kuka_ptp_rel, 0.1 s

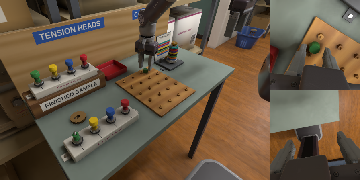R joints -6 8 16 129 0 26 6, 331 -160 211, 0 0 -100, 0 -100 0, 94. L joints -8 59 30 45 0 47 -63, 571 120 44, -1 0 -100, -95 -33 1, 38. Torso joints 832. Base. Camera 87 637 454, 58 -53 -62, -67 -74 1

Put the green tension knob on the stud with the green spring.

L: PTP_REL {A1 -0.11, A2 0.52, A3 0.04, A4 -0.22, A5 0.00, A6 -0.35, A7 0.11}
